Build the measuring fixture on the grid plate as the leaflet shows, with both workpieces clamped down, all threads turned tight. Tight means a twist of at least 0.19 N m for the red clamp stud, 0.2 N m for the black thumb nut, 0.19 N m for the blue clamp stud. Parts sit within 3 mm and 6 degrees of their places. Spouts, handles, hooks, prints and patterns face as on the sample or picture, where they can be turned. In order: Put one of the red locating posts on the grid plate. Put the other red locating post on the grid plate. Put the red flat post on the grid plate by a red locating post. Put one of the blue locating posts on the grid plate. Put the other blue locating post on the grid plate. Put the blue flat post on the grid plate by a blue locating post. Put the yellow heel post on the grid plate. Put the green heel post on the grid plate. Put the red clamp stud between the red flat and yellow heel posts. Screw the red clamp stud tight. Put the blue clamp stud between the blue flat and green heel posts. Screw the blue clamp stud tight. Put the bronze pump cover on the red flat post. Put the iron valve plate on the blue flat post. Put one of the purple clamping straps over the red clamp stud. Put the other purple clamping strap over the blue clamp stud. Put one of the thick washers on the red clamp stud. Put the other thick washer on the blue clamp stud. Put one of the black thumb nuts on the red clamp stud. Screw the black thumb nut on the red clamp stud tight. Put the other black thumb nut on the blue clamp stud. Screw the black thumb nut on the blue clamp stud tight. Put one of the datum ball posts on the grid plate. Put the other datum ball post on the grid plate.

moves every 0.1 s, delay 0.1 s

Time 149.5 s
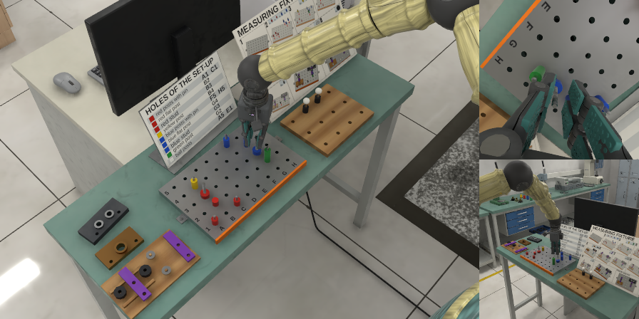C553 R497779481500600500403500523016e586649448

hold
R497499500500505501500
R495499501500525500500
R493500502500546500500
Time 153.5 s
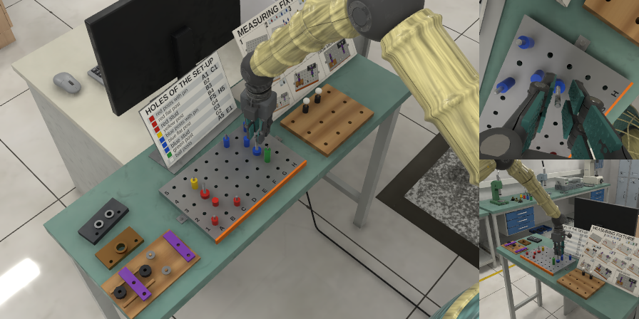C553 R498780487500600500591500459020e545632422

R494500500500442500500
R493499499500441500500
R494499497500442501500
R495499496500442501500
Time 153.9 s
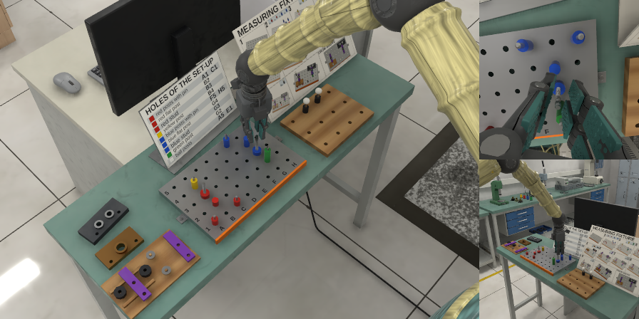C553 R495779487501600500589499546020e556635431

R496500495501442500500e526511518
R497500494501442500500e526511517
R498499493500443500500
R499499493500443500500
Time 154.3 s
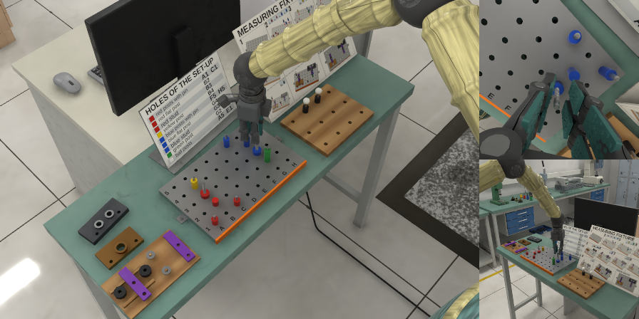C553 R494780485500600501521499598020e567639438

R501500493500442500500
R503500494500442500500
R504499495500442501500e527514514
R504499496500444501500e526515513
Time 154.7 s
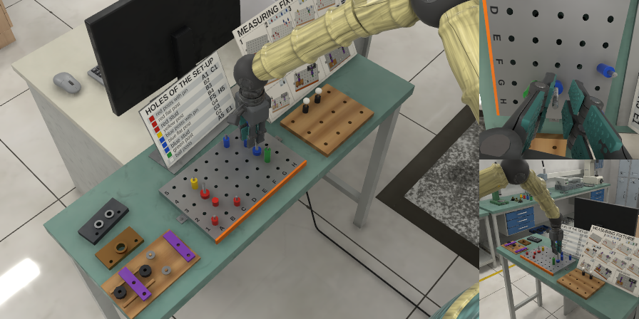C553 R495779482500600501438500578020e577644444

R504500496500451500500e521513510
R504500497500462500480e515510507
R501499499500479500500e509505504
R501499499500493500500
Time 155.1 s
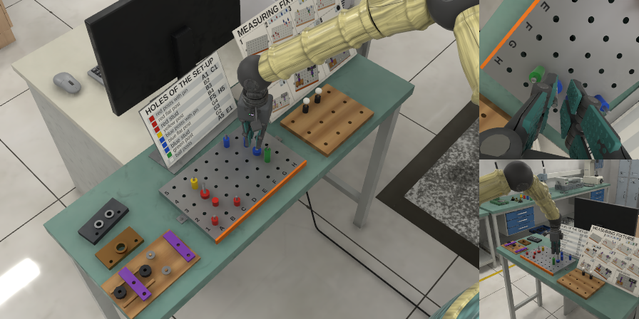C553 R497780481500600500403500523008e586649448

hold
R497499500500504500500
R495499501500524500500
R493499502500545501500
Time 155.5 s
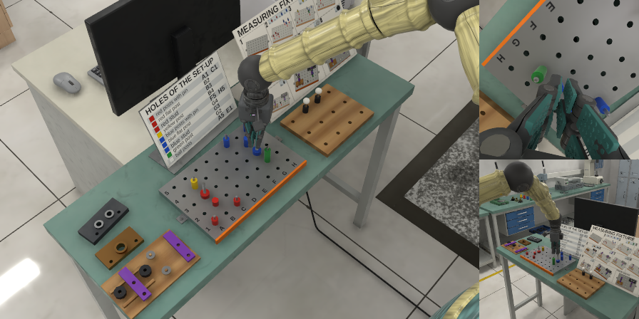C553 R497780481501600500404501527006e587650449

R493499503501555500500e479486489
R493500504501558500500
R495500505500559500500
R496500506500559500500
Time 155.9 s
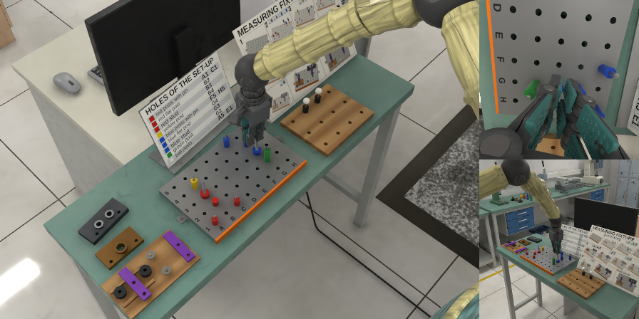C553 R495780483500600500453500588006e579645445

R498500506500560500500
R499500506500560500500e475488485
R500500505500559499500e475489484
R502501505500559499500e474489483
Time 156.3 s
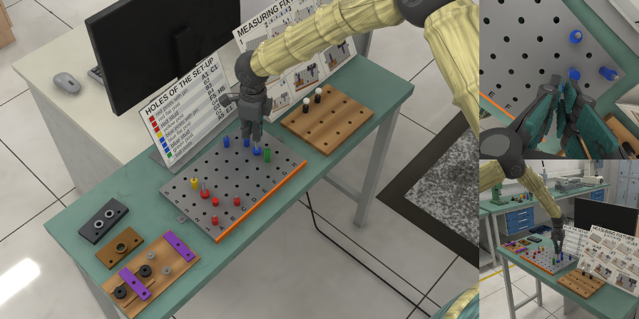C553 R495780485500600500540501592006e569639439

R503501503500560499500e474489482
R504501502501560499500
R504501501500559499500
R505501499500559500500
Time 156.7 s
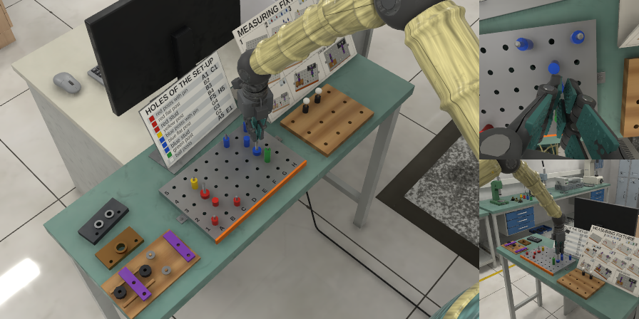C553 R497779487500600500596500527006e558635432

R505501498500561500500
R505501497500560499500e473496479
R504501495500559499500
R503501494500560499500
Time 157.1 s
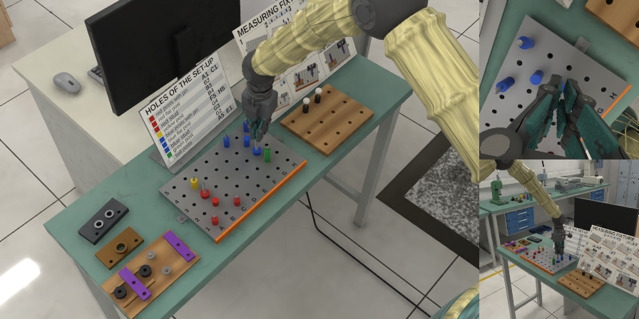C553 R499779487500600500581500441006e547632423

R502501494500559499500
R501501493500558499500
R500501494500550500500
R499501495500540500500
